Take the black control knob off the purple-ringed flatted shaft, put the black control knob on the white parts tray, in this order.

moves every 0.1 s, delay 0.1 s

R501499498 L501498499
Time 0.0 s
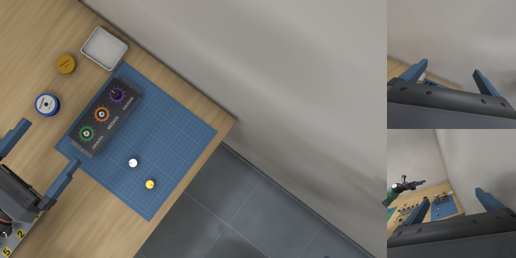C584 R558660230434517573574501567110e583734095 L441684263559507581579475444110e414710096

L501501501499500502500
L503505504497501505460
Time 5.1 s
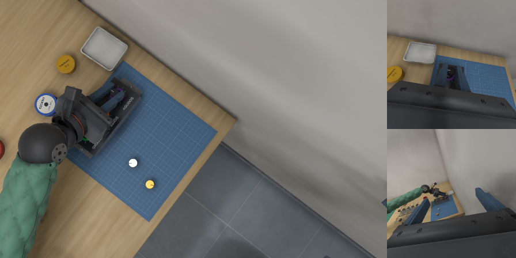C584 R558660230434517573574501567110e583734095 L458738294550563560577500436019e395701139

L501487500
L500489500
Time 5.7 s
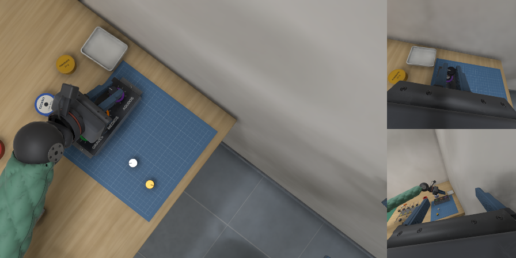C584 R558660230434517573574501567110e583734095 L458733294550563560577500436019e394700140

hold
L498495505
L496493513
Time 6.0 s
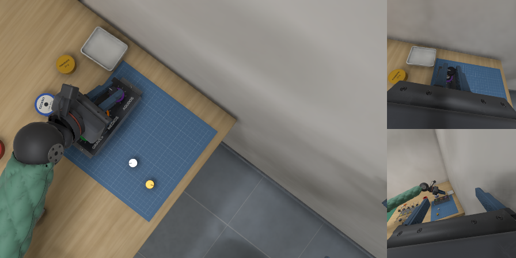C584 R558660230434517573574501567110e583734095 L458733294550563560577500436019e394700140

L492492524
L490494533e499493535
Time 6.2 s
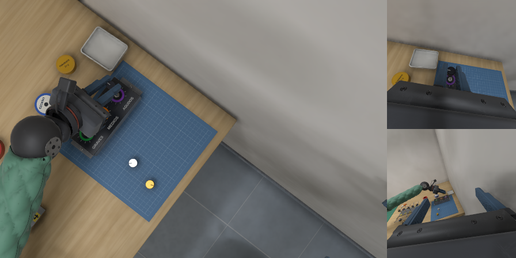C584 R558660230434517573574501567110e583734095 L456732298550563560577500436019e394699142

L487498540
L486505542
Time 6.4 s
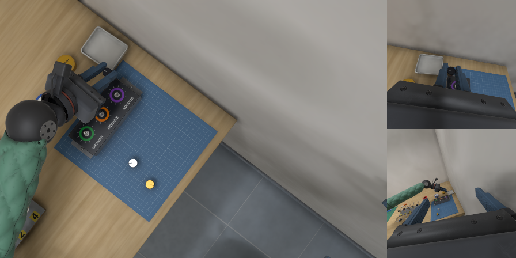C584 R558660230434517573574501567110e583734095 L454732305550563559577500436019e394698149

L488516537
L491524528
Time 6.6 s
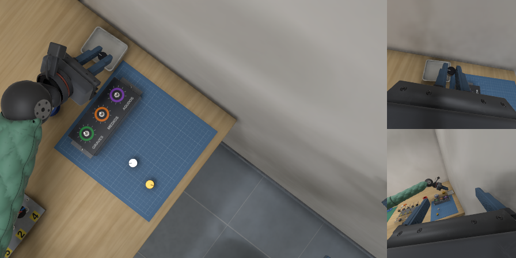C584 R558660230434517573574501567110e583734095 L451734315551563559576499436019e395697157

L494526516
L496524510
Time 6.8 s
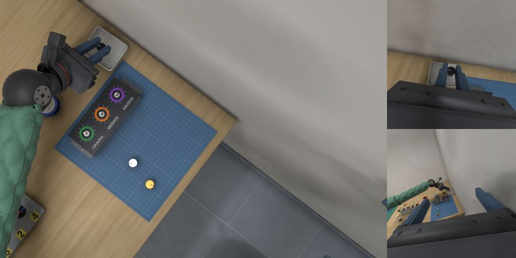C584 R558660230434517573574501567110e583734095 L449740320550563559577499436019e398698162

L499519504
L500512501
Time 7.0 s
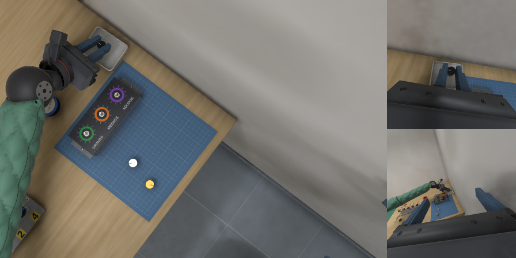C584 R558660230434517573574501567110e583734095 L449745322550563560577500436019e400700164

L500505499
hold
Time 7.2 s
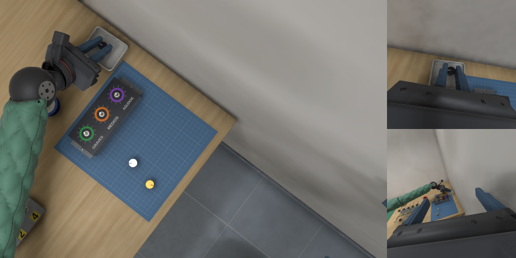C584 R558660230434517573574501567110e583734095 L449747322550563560577500436019e402701165

L500498499
hold
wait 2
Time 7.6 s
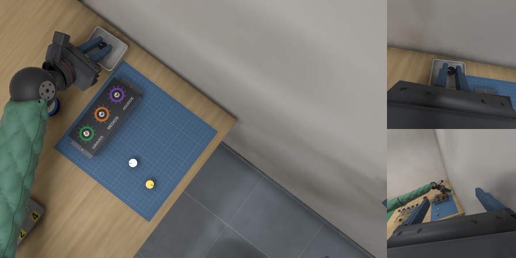C584 R558660230434517573574501567110e583734095 L449748322550563560577500436019e402701165

L500501499
L500504499
L501506499
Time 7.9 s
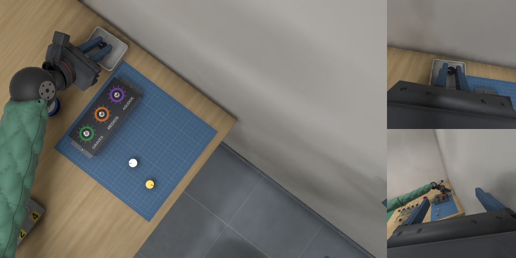C584 R558660230434517573574501567110e583734095 L449748322550563560577500436019e402701165

L501505499
L500504498
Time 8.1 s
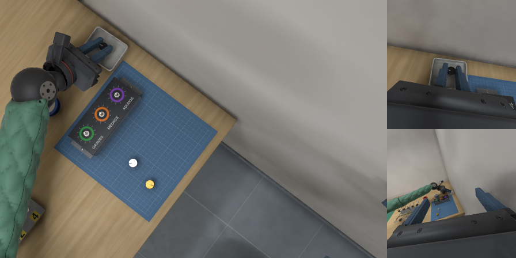C584 R558660230434517573574501567110e583734095 L449750322550563560577500436019e403702165

L500503498
hold
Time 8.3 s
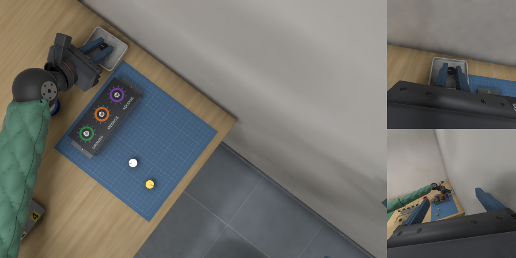C584 R558660230434517573574501567110e583734095 L449751322550563560577500436019e404702165

hold
hold
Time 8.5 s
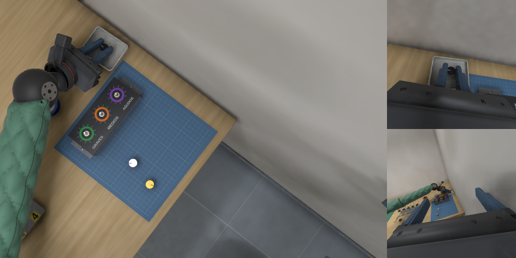C584 R558660230434517573574501567110e583734095 L449752322550563560577500436019e404702165

hold
L501499499500500500513
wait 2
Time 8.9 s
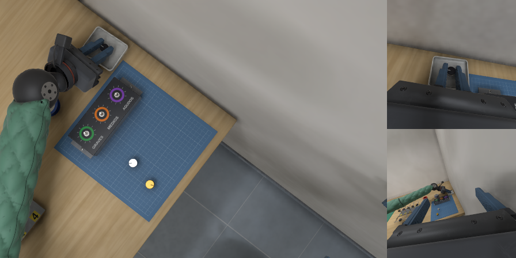C584 R558660230434517573574501567110e583734095 L449752322550563560577500436021e404702165

hold
L500496498
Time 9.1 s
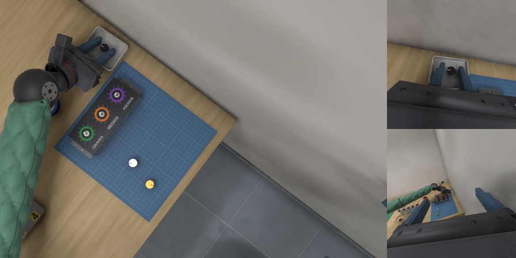C584 R558660230434517573574501567110e583734095 L449752322550563560577500436032e404702165

L499490497
L498482496
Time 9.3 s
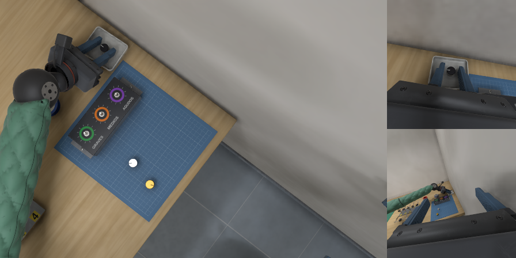C584 R558660230434517573574501567110e583734095 L449752322550563560577500436032e404702165

L496472494e487489501
L494463491500500501540e482485498
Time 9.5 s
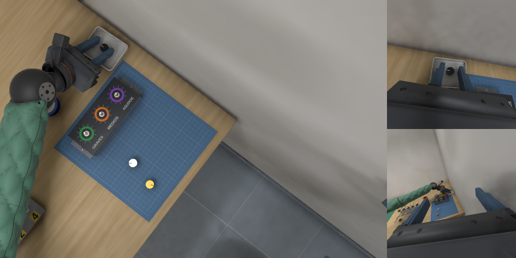C584 R558660230434517573574501567110e583734095 L448748321550563560577500436032e402701164

L489457486500500501540
L487456481500500500540
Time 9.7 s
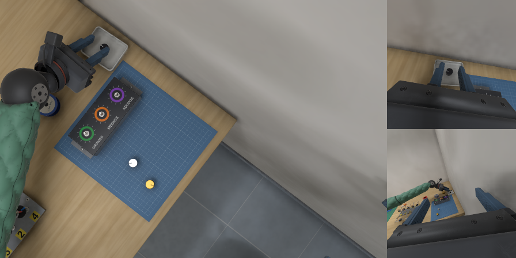C584 R558660230433517573574501567110e583734095 L446740320549563560577500436044e398698163

L486459481500501499540
L487464483500501499537
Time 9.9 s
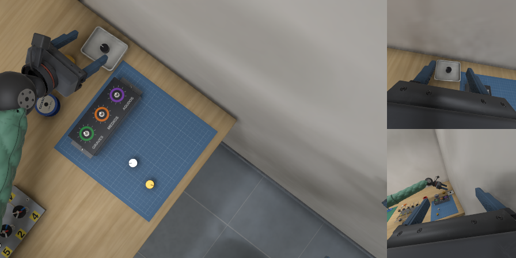C584 R558660230433517573574501567110e583734095 L443731316549563560577500436084e393695159

L491473487
L494482491
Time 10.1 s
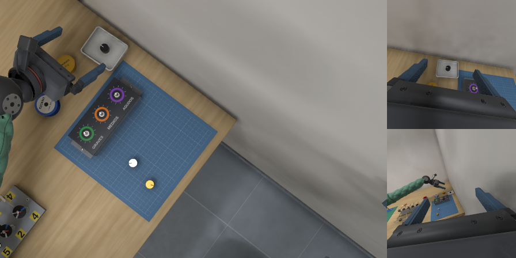C584 R558660229434517573574501567110e583734095 L441724313550563559577500436110e390692156

L497490495
hold
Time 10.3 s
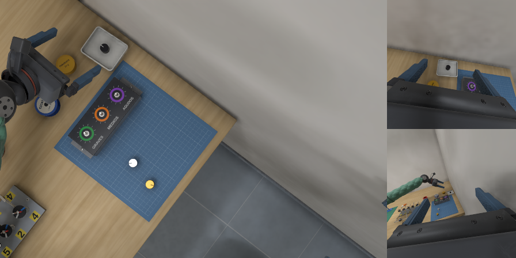C584 R558660230434517573574501567110e583734095 L439722311550563559577500436110e388691155

R501499498
L501497499
hold
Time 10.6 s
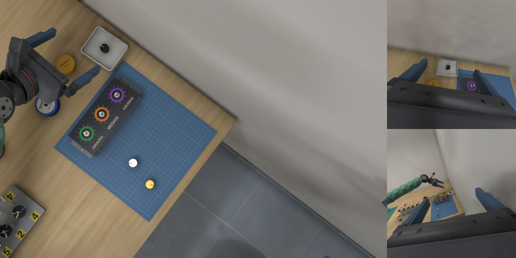C584 R558660230434517573574501567110e583734095 L439721311550563559576500436110e388691154

hold
hold
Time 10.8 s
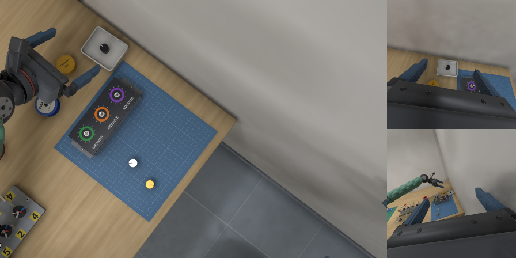C584 R558660230434517573574501567110e583734095 L439721311550563559576500436110e388691154

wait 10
L501497499
hold
hold
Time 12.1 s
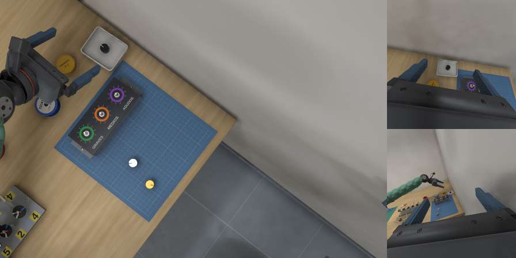C584 R558660230434517573574501567110e583734095 L440721311550563559576500436110e388691154

L501498498
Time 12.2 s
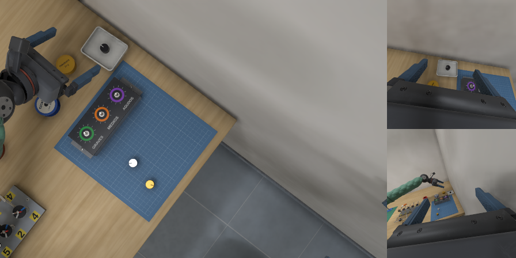C584 R558660230434517573574501567110e583734095 L440721311550563559576500436110e388691154

done
